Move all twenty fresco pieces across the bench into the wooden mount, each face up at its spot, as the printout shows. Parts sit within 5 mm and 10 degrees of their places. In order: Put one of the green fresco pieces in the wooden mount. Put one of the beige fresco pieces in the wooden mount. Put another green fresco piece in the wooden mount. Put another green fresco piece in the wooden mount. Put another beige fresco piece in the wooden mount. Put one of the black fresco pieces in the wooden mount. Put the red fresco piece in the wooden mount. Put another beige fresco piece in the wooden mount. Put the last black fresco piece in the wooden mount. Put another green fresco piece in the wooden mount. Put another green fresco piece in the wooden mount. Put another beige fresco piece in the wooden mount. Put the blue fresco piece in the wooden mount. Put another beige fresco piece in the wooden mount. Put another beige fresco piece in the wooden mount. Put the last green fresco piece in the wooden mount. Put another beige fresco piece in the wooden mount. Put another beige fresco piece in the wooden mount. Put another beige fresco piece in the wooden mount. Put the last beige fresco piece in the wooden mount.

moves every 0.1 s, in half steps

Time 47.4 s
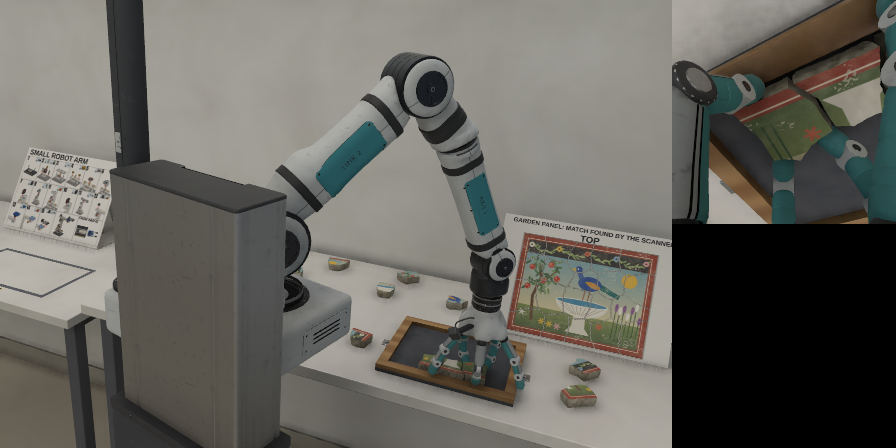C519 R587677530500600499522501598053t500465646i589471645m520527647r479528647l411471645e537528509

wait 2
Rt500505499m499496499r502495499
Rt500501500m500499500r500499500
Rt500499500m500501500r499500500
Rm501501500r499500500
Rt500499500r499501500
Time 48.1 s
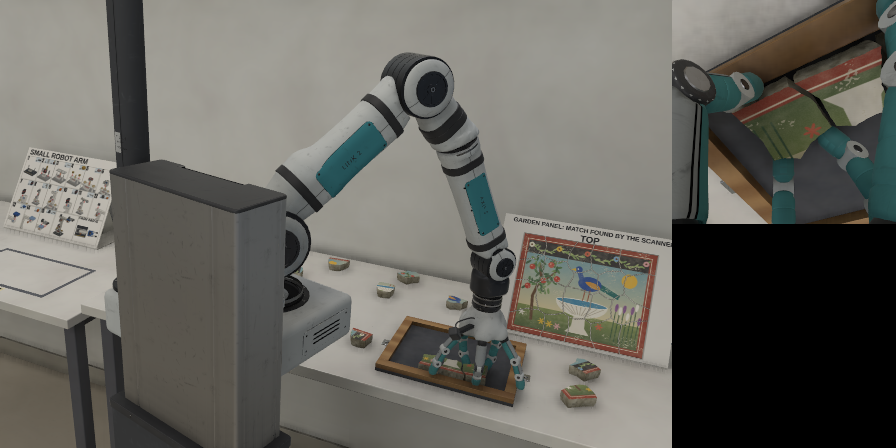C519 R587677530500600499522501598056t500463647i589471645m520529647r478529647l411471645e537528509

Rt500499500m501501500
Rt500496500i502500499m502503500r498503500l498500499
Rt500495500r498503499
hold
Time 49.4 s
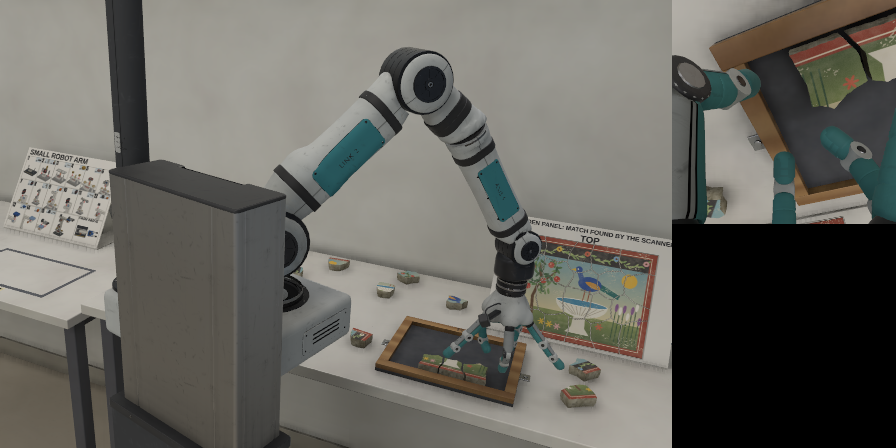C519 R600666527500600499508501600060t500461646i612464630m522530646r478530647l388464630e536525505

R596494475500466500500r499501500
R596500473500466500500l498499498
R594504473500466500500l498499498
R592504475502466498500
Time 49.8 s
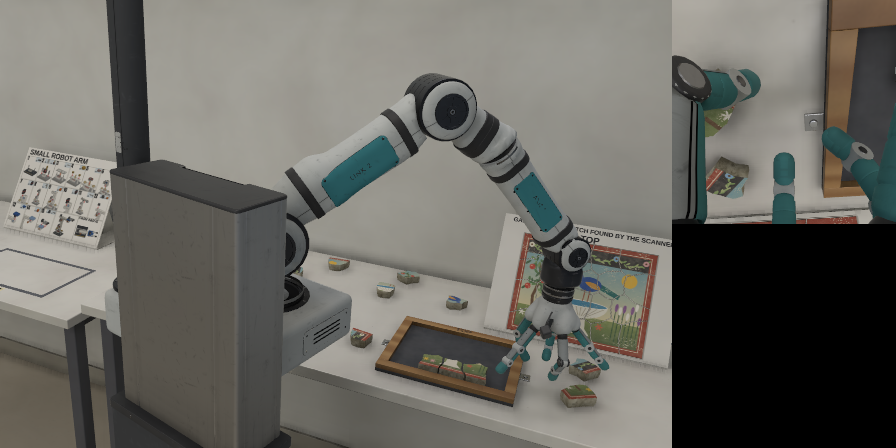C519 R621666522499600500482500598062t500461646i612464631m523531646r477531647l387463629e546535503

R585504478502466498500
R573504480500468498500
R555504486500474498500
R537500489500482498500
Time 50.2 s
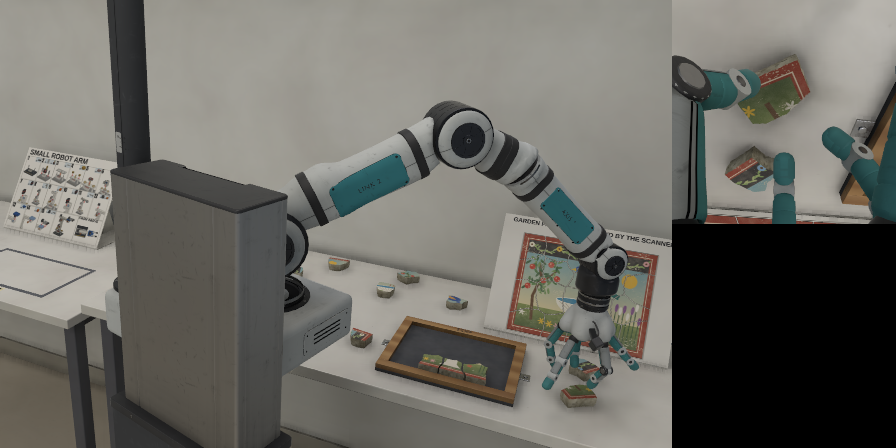C519 R636668518499600500461500592062t500461646i612464631m523531646r477531647l387463629e554546501

R518498495500490498500
hold
hold
hold
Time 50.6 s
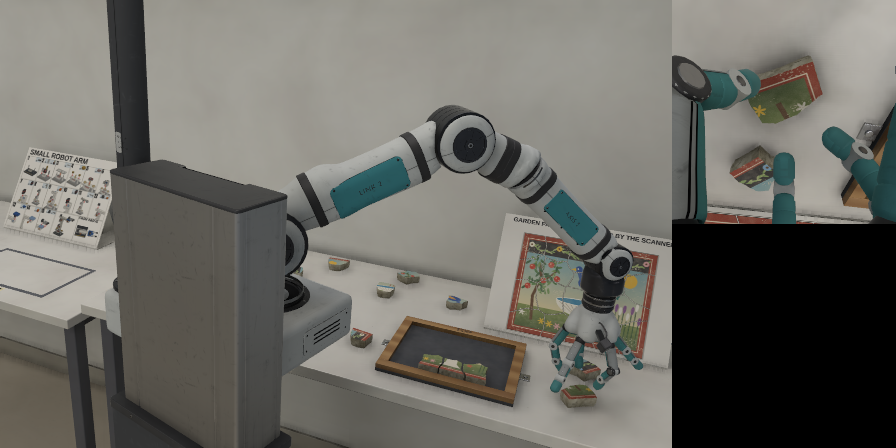C519 R637668518500600500458500591062t500461646i612464631m523531646r477531647l387463629e555547500

hold
hold
R498512500
R496526498
R496540498
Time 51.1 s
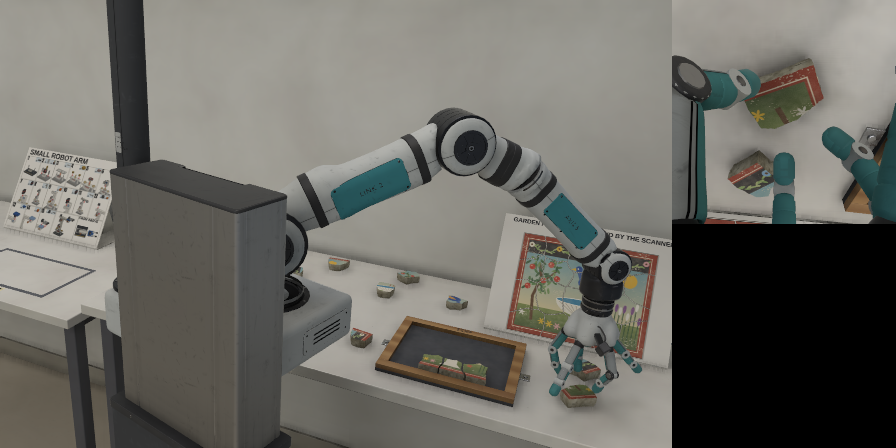C519 R637671518500600500458500591062t500461646i612464631m523532646r477531647l387463629e556549501

R498544498
R498538500
R498526500
R498512500
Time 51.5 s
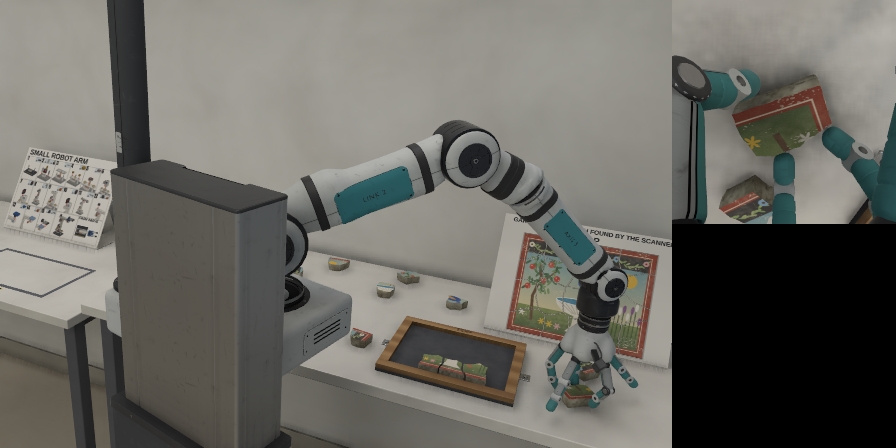C519 R637679518500600500458500591062t500461646i612464631m523532646r477531647l387463629e558554501

hold
hold
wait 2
R498496500t500503500m499498500r502497500
R498494500t500504500m498496500r503496500
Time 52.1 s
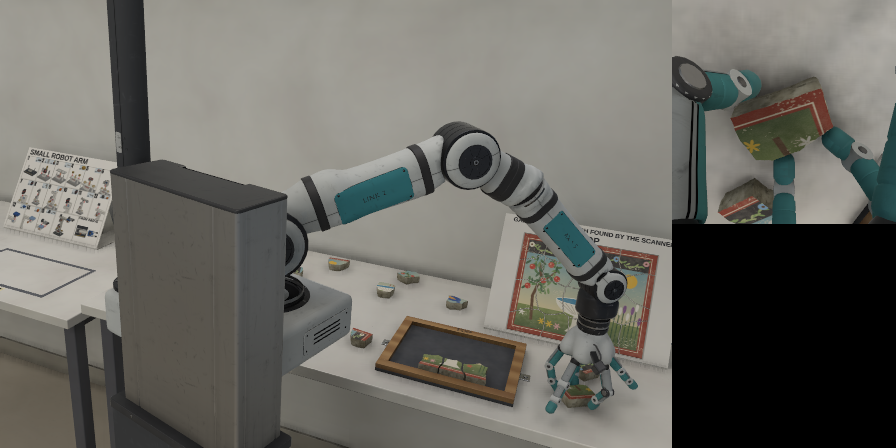C519 R637679518500600500458500591059t500462646i612464631m522531646r478530647l387463629e558554501

Rt500504500
Rt500504500m498497500r503496500
R496498500500502500500t500504500m497497500r503496500
Rt500504500m497497500r503496500
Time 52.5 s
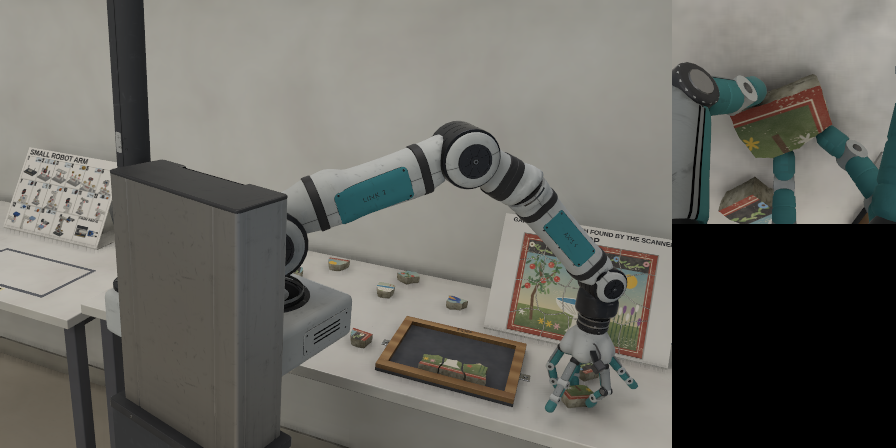C519 R637679518500600500459500591049t500467646i612464631m519527646r481526647l387463629e558554501

Rt500504500m497497500r501498500
R498498498t500499500m498496500r500500499
Rm498496500
Rt500504498m499498499r503496498l501500501
Rt500509497i499500501m498497498r504494498l503501503
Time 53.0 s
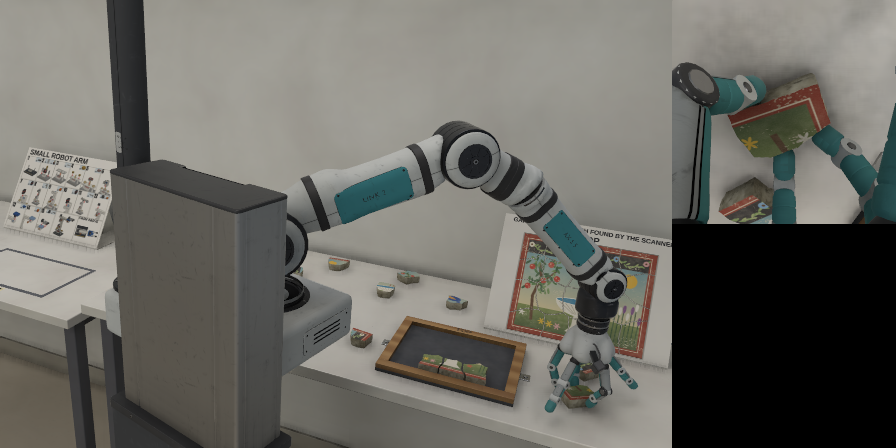C519 R637679518500600500459500591047t500466647i612464631m517524647r482526646l387463629e558554501

Rt500512496i495501504m497496497r505492497l507502506
Rt500510497i492502506r504493498l508503507
Ri493502506m497495498
Ri502500498r504492497l498500498
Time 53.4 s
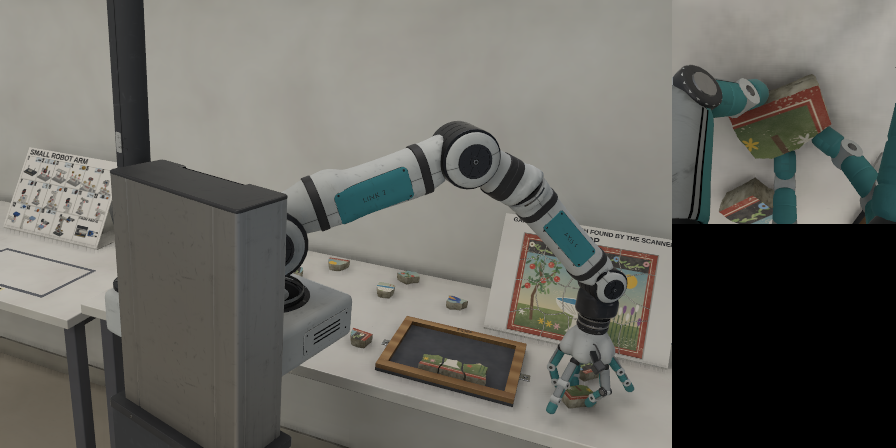C519 R637679518500600500459500591045t500469646i605466636m517524646r483525646l394466635e558554501

Ri502500498r503493498l498499498
Ri502499498
Ri502499498l498499498
Ri502499498
hold
Ri502499498l498500498
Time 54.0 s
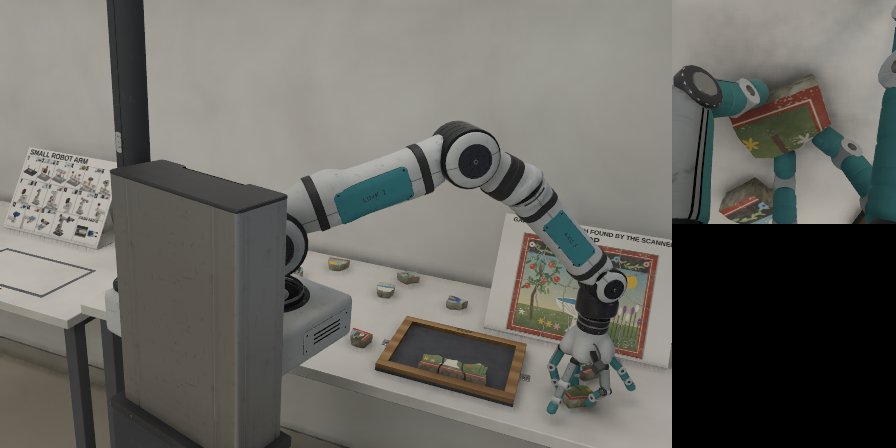C519 R637679518500600500459500591045t500469646i602467638m517524646r483525647l391464632e558554501

hold
hold
hold
R498474500
R494452500
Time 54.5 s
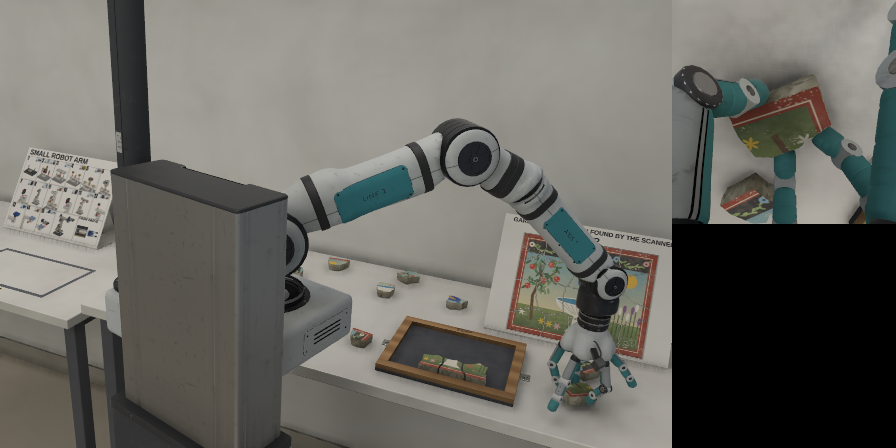C519 R637676518500600500459500591045t500469646i601467639m517524646r482525647l390465631e558553501

R480442505
R459450511500502500500
R429460521500508500500
R406474527500514500500
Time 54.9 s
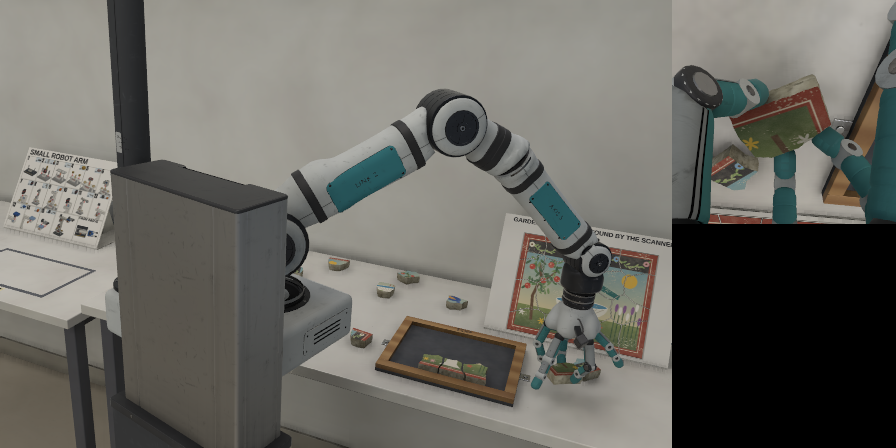C519 R626667521500600500463500593045t500469646i601467639m517524646r482525647l390465631e551541502

R394484530500516500500
R392490532500518500500
R392494532500520502500
R392496530500520502500
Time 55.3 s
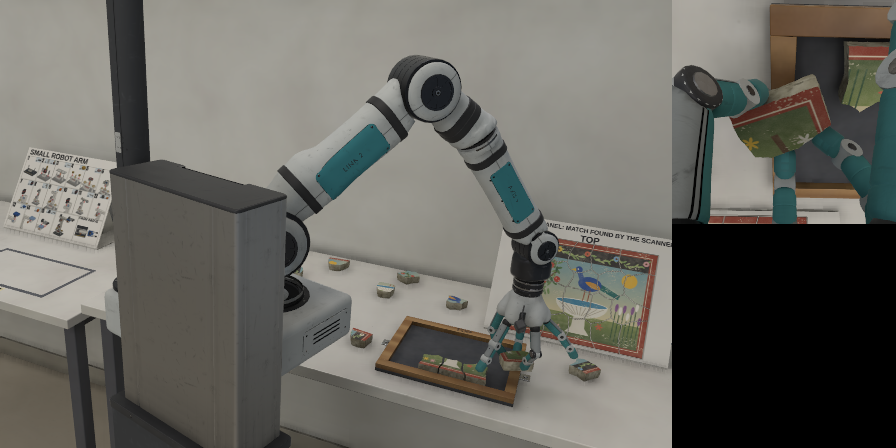C519 R603665528500600500476500597045t500469646i601467639m517524646r482525647l390465631e539528505

R394498530500520502500
R394498530500520502500
R392498530500520502500
R392498530500520500500
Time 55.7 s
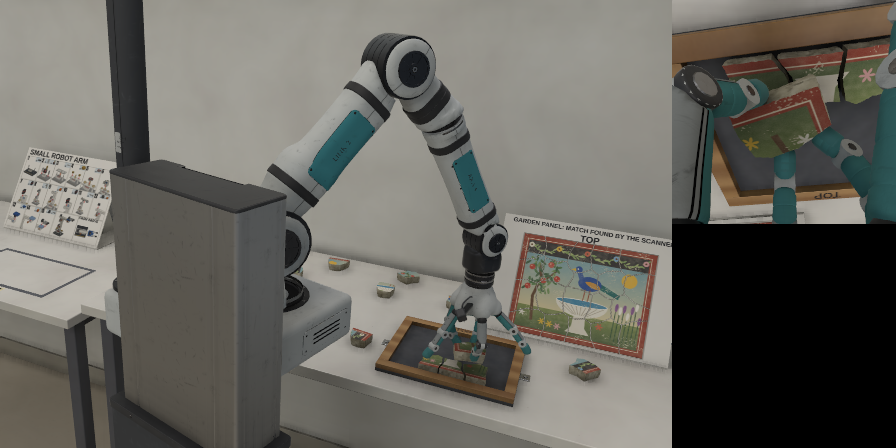C519 R579665535500600499492501600045t500469646i601467639m517524646r482525647l390465631e528520508

R394500532500520500500
R396502530500520502500
R402506527502520502500
R416510524502518502500
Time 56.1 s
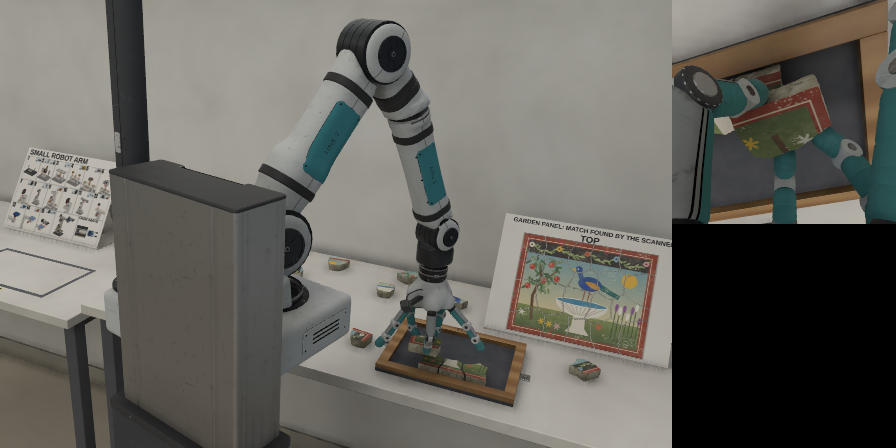C519 R557667541501600500507500600045t500469646i601467639m517524646r482525647l390465631e518515512

R441514516500512502500
R465518509500508502500
R484512501
hold
